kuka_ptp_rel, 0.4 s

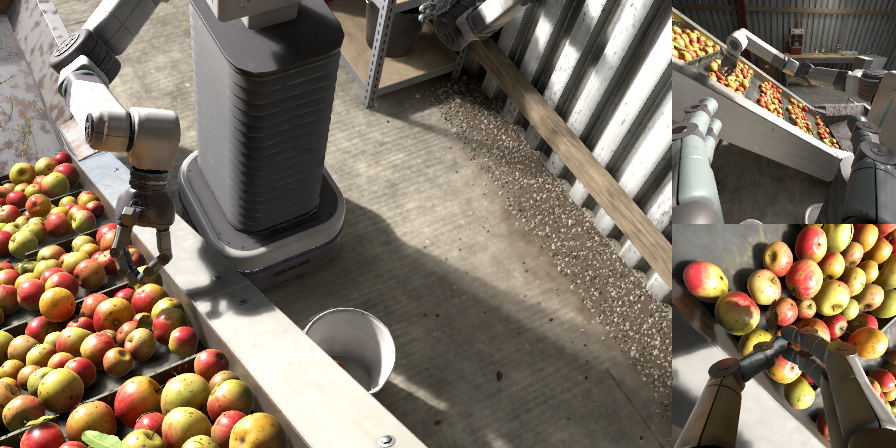R joints 81 54 -39 63 -140 84 -59, 724 -593 1220, 54 -38 -75, -61 -79 -3, 0, tips 0 -6 145, 12 5 146, -12 4 146. L joints 49 21 -6 107 -71 87 -123, 424 79 1367, -8 -99 -13, -100 9 -4, 126, tips 0 75 145, 12 -74 147, -12 -74 147. Torso joints 302. Camera 1400 -727 2358, -46 34 -82, 47 87 10

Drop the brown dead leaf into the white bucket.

R: PTP_REL {A1 2.49, A2 -3.39, A3 3.74, A4 -10.72, A5 4.28, A6 1.65, A7 2.82}
R: GRIP(21.3)
R: SET_thumb({thumb_x 0.0, thumb_y -10.4, thumb_z 1.0})
R: SET_index({index_x 0.0, index_y 9.6, index_z 0.8})
R: SET_middle({middle_x 0.0, middle_y 11.0, middle_z 1.0})
L: PTP_REL {A1 -0.02, A2 0.02, A3 0.03, A4 0.07, A5 0.02, A6 -0.01, A7 0.04}
